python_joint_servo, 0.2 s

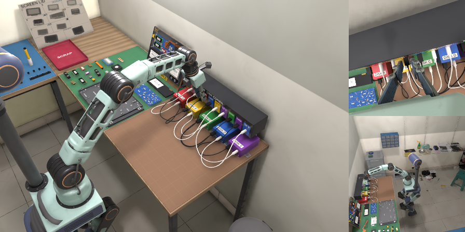R joints -2 41 8 60 -9 59 10, 735 69 142, 35 0 -94, 1 -100 0, 27. Torso joints 234. Base. Camera -32 -771 1082, 42 59 -69, 80 -59 -1
arm.servo_j([-0.041, 0.714, 0.135, 1.052, -0.149, 1.029, 0.174])
arm.gripper.move(0.027)
torso.move(0.234)
base.move(0.000, 0.000, 0.000)

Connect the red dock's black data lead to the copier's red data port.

arm.servo_j([-0.029, 0.626, 0.141, 1.118, -0.138, 1.059, 0.169])
arm.gripper.move(0.067)
